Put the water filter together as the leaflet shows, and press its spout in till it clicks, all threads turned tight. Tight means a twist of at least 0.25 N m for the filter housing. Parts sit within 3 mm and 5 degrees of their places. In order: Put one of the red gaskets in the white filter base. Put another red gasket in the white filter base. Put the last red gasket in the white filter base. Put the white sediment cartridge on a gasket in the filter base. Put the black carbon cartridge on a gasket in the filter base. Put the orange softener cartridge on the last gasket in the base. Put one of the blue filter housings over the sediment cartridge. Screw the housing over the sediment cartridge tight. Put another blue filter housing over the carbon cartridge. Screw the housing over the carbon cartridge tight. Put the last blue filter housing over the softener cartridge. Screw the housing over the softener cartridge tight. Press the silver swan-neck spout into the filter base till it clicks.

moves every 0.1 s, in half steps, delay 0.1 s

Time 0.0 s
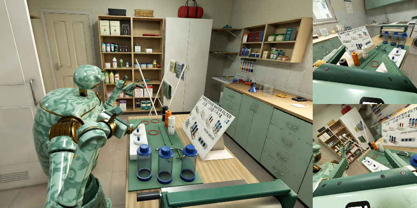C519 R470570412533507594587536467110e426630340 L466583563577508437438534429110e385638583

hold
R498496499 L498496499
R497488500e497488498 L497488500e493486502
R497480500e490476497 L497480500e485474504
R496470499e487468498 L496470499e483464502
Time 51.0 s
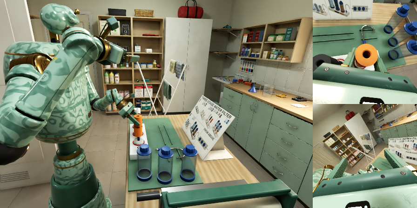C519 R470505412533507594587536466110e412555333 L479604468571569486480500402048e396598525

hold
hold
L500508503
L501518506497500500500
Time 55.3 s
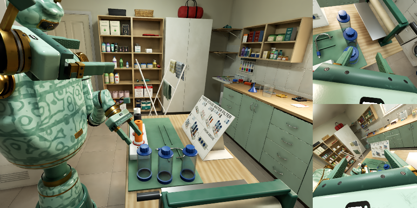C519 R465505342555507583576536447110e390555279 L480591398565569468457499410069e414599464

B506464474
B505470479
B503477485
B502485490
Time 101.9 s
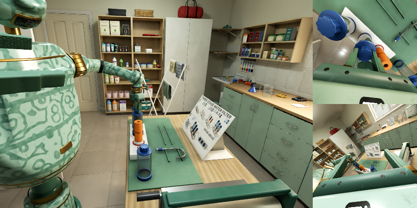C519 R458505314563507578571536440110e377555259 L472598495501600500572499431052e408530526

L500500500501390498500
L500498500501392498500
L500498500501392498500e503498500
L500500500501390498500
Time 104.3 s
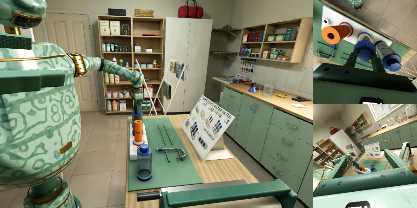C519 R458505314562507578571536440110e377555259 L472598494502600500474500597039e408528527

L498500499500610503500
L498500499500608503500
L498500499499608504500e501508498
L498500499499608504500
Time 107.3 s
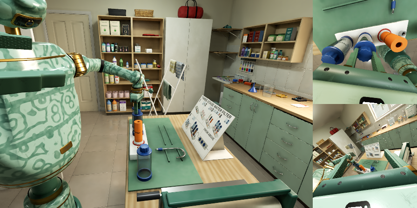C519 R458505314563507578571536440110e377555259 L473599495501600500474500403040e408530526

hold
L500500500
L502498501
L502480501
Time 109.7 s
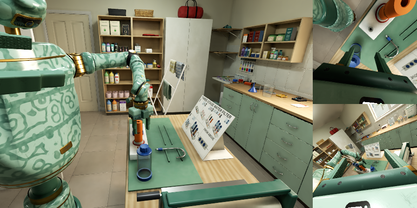C519 R458505314563507578571536440110e377555259 L483599430500600501576499566062e464517496

L512510427498414496500
L511510431498420496500
L511508441497430498500
L506504465498458499500
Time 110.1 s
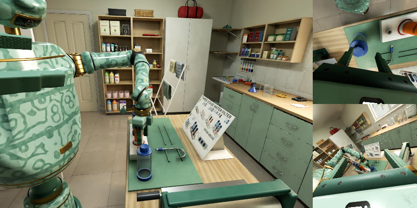C519 R458505314563507578571536440110e377555259 L485602414500600501523499597064e474514480

L501502488
L500500500498498499500
hold
L500498500500500500500
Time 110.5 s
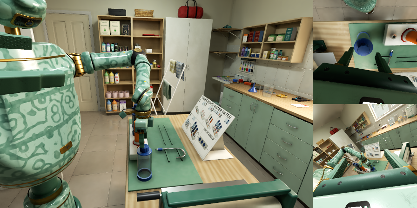C519 R458505314563507578571536440110e377555259 L486602411500600500511500599064e476514475

hold
hold
hold
L502514497500498500500
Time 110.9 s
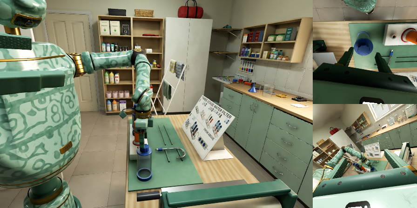C519 R458505314563507578571536440110e377555259 L486602411500600500511500599064e476514475

L505530494500496500500
L504538495
L501536498499498502500
L500522500
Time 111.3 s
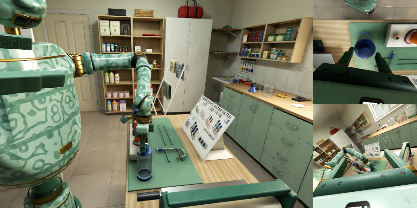C519 R458505314563507578571536440110e377555259 L487609410500600500509500600064e477517473

L498508499
hold
hold
L499498502498500499466
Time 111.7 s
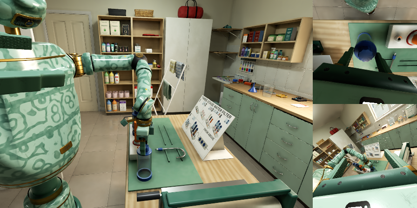C519 R458505314563507578571536440110e377555259 L487611410499600500508500600064e477520472

hold
hold
L500500500
hold
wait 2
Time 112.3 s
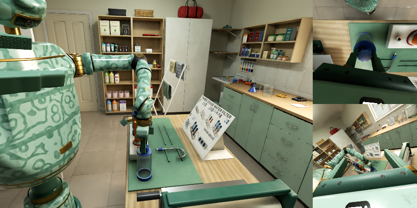C519 R458505314563507578571536440110e377555259 L487611410500600499508501600039e477520473

L500480500
L499458504501496498500
L496434519500488500500
L491420536500480500500
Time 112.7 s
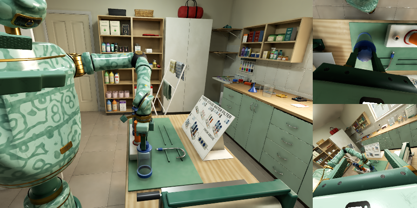C519 R459505314563507578571536440110e377555259 L487605411500600500506500600039e476517474

L490412547500474500500
L488412553500472500500
L487410555500470500500
L488410556502470501500
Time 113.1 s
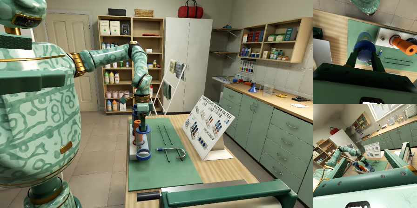C519 R458505314562507578571536440110e377555259 L485586421501600499487501599039e469505485

L488410556502470501500
L488412556500468500500e444478558
L487420565500468500500e439492562
L484432575502466501500e435504564
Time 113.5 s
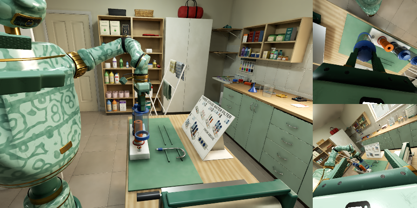C519 R458505314562507578571536440110e377555259 L482567434501600500465501594039e457497498

L480458587502466501500e433536570
L478484596502468501500
L479500599502470501500
L479508594500472500500
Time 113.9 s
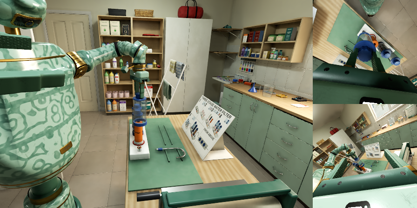C519 R458505314562507578571536440110e377555259 L478560453501600500443500582039e442504513

L484510575500478500500
L489508554502484501500
L494502531502490501500
L497500510502496501500
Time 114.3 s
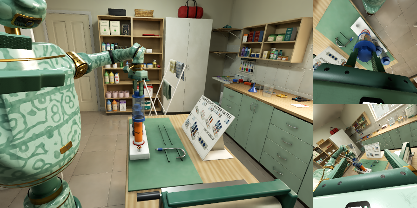C519 R458505314562507578571536440110e377555259 L476561468501600500431500573039e428518522

hold
hold
hold
L497514500
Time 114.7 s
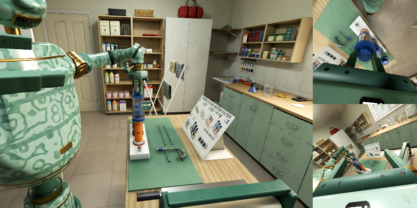C519 R458505314563507578571536440110e377555259 L476561468500600501431500572039e428518522

L496532502499500502500
L496556502
L497576500
L497590498
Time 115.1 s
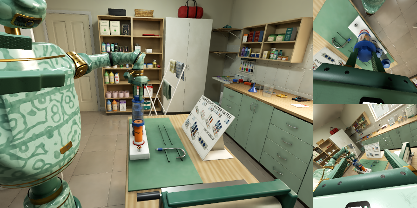C519 R458505314563507578571536440110e377555259 L475571469499600500431499572039e427520523

L498592499
L498586499
Re502500501 L498574499e510512497
L497552500
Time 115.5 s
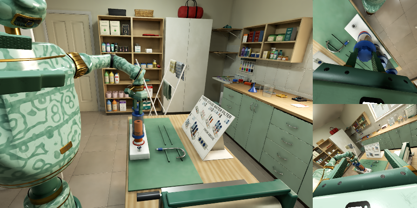C519 R458505314563507578571536440110e377555259 L475590468499600500431500572039e429522522

L497534500
L500520500
L500516500
hold
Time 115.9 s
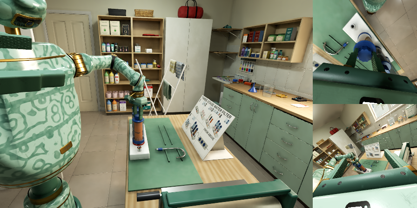C519 R458505314563507578571536440110e377555259 L475597468500600500431500572039e430523522

hold
hold
L500498500500500500500
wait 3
L498500499499546502505
L498502499500592503500
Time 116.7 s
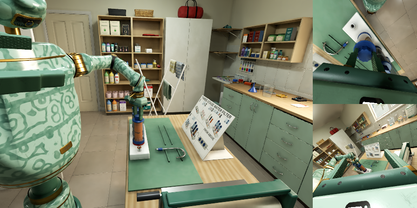C519 R458505314563507578571536440110e377555259 L476598468500600500431500572039e430524522

L498502499499606504500
L498502499499606504500
L498502499499608504500
L500500500500608503500
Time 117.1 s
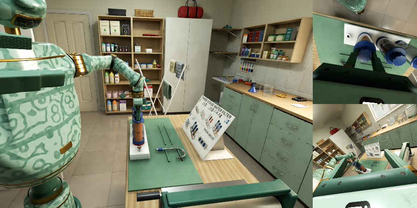C519 R458505314563507578571536440110e377555259 L476598468501600499497501600039e430524522

L500500500500608503500
L500500500500608503500
L500500500500608503500
L498500499500608503500
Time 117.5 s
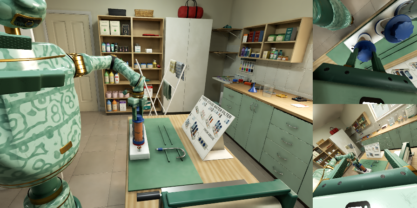C519 R458505314563507578571536440110e377555259 L476598468500600499571500570039e430524522

L498500499500608503500
L498500499499608504500
L498500499499608504500
L498500499499608504500
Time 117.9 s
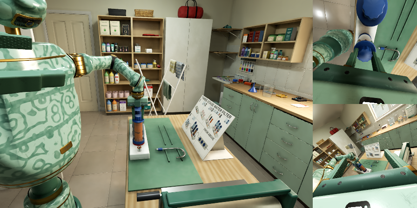C519 R458505314563507578571536440110e377555259 L476598468501600500600499496039e430525522

L498500499499608504500
L498500499498608506500e506496499
L497500500500608507500
L497500500501600506500
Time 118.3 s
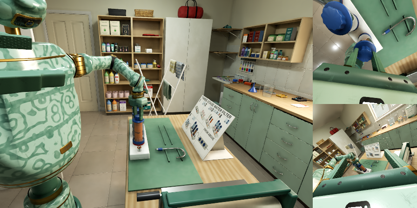C519 R458505314563507578571536440110e377555259 L476598468501600499557498418039e429524522

L497498500502568504500
L497500500502528504513
L497500500502470501500
L497500500502420501500
